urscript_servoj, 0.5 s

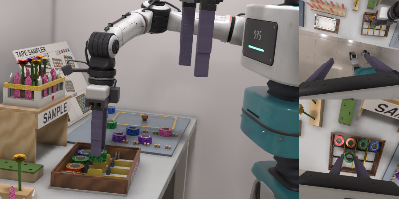R joints 97 15 -107 79 99 -77 75, 511 -53 82, 1 0 -100, -23 -97 0, 42. L joints 137 46 -103 112 -52 98 -114, 345 187 337, 0 0 -100, 0 -100 0, 128. Torso joints 399. Camera 557 1064 458, -15 -97 -21, -99 14 6
servoj([1.6929, 0.2574, -1.8611, 1.3713, 1.7365, -1.3388, 1.3146]) # right
rq_move(171) # right
servoj([2.3988, 0.7995, -1.7932, 1.9598, -0.9017, 1.7145, -1.9954]) # left
rq_move(0) # left
set_torso([0.399])

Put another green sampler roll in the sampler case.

servoj([1.6511, 0.2451, -1.8724, 1.3448, 1.7151, -1.3158, 1.3139]) # right
rq_move(183) # right
servoj([2.3991, 0.8001, -1.7930, 1.9608, -0.9014, 1.7143, -1.9948]) # left
